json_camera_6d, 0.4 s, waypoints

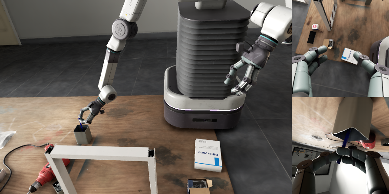R -384 140 1133, -73 68 2, 55 60 -58, 0, tips 0 -9 130, 12 1 128, -12 9 131. L 305 -42 679, -46 78 42, -5 -49 87, 60, tips 0 39 145, 12 -38 146, -12 -38 146. Camera 838, -7 -85 -53
{"right": {"position": [-0.384, 0.140, 1.133], "rotation": [0.412, 0.413, 0.812, 0.545, 0.602, -0.583], "gripper": 0.000, "thumb": [0.000, -0.009, 0.130], "index": [0.012, 0.001, 0.128], "middle": [-0.012, 0.009, 0.131]}, "left": {"position": [0.305, -0.042, 0.679], "rotation": [-0.888, -0.376, -0.263, -0.049, -0.492, 0.869], "gripper": 0.060, "thumb": [0.000, 0.039, 0.145], "index": [0.012, -0.038, 0.146], "middle": [-0.012, -0.038, 0.146]}}

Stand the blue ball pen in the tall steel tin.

{"right": {"position": [-0.384, 0.140, 1.133], "rotation": [0.413, 0.412, 0.812, 0.546, 0.602, -0.583], "gripper": 0.003, "thumb": [0.000, -0.013, 0.131], "index": [0.012, 0.006, 0.129], "middle": [-0.012, 0.013, 0.131]}, "left": {"position": [0.305, -0.042, 0.679], "rotation": [-0.888, -0.376, -0.263, -0.049, -0.493, 0.869], "gripper": 0.060, "thumb": [0.000, 0.039, 0.146], "index": [0.012, -0.038, 0.146], "middle": [-0.012, -0.038, 0.146]}}
